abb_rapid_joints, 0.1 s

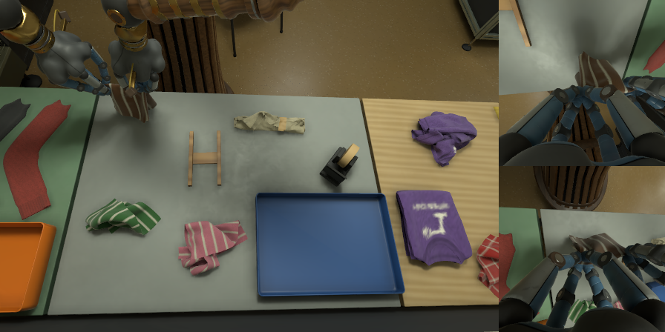R joints 53 81 -124 134 67 -59 38, 391 -111 150, -11 25 -96, 68 72 11, 4, tips 0 -11 180, 11 -2 180, -1 13 183, -10 2 184. L joints 30 85 -122 131 67 -59 -119, 384 8 157, -10 -18 -98, 72 -69 5, 1, tips 0 12 179, 8 1 180, -1 -9 181, -13 -1 180. Torso joints 478. Base. Camera 890 266 800, -37 7 -93, 1 100 7
T_ROB_R: MoveAbsJ [53.0,80.9,-123.9,134.0,66.6,-59.0,37.7], vmax, fine, tool0;
T_ROB_R: g_MoveTo 4.3;
T_ROB_R: Set_thumb [0.0,-11.0,180.1];
T_ROB_R: Set_index [10.5,-1.9,179.6];
T_ROB_R: Set_middle [-1.0,12.9,183.0];
T_ROB_R: Set_ring [-9.8,2.2,183.6];
T_ROB_L: MoveAbsJ [30.4,84.7,-122.1,130.6,66.9,-58.6,-118.8], vmax, fine, tool0;
T_ROB_L: g_MoveTo 0.8;
T_ROB_L: Set_thumb [0.0,11.6,179.2];
T_ROB_L: Set_index [7.7,0.8,180.2];
T_ROB_L: Set_middle [-1.2,-8.8,180.6];
T_ROB_L: Set_ring [-12.5,-1.3,179.8];
Set_torso [478.2];
Set_base [0.0,0.0,0.0];

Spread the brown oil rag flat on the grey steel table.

T_ROB_R: MoveAbsJ [52.4,81.6,-123.8,135.5,68.8,-62.2,41.0], vmax, fine, tool0;
T_ROB_R: g_MoveTo 0.0;
T_ROB_R: Set_thumb [0.0,16.6,161.6];
T_ROB_R: Set_index [-25.2,0.1,151.8];
T_ROB_R: Set_middle [-0.2,-30.8,150.2];
T_ROB_R: Set_ring [35.3,-0.4,151.7];
T_ROB_L: MoveAbsJ [30.1,83.5,-121.7,130.4,69.1,-58.2,-118.4], vmax, fine, tool0;
T_ROB_L: g_MoveTo 0.0;
T_ROB_L: Set_thumb [0.0,-13.5,161.8];
T_ROB_L: Set_index [-28.7,-0.4,150.5];
T_ROB_L: Set_middle [0.3,29.5,151.0];
T_ROB_L: Set_ring [24.6,-0.2,152.4];
